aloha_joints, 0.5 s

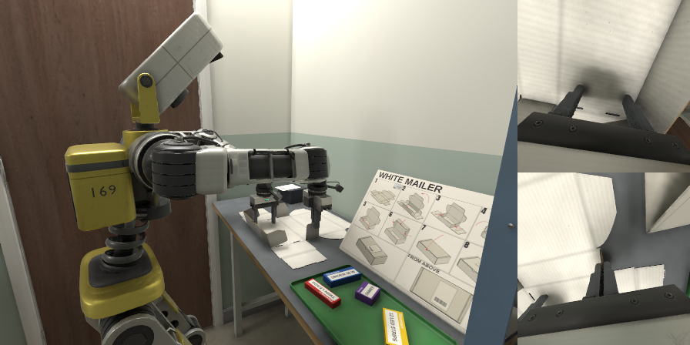R joints 87 10 -105 53 -83 75 -128, 566 -80 59, 0 1 -100, -17 -98 -1, 3. L joints 90 25 -116 83 93 -64 -42, 482 125 15, 0 0 -100, -99 17 0, 72. Torso joints 404. Base. Camera -82 -677 455, 54 81 -23, 83 -56 -1
[1.568, 0.443, -2.027, 1.457, 1.624, -1.115, -0.741, 0.65, 1.511, 0.176, -1.826, 0.921, -1.448, 1.314, -2.230, 0.03, 0.404, 0.000, 0.000, 0.000]

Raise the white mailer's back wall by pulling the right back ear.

[1.549, 0.439, -2.038, 1.449, 1.607, -1.092, -0.735, 0.65, 1.526, 0.199, -1.831, 0.983, -1.456, 1.322, -2.190, 0.00, 0.403, 0.000, 0.000, 0.000]
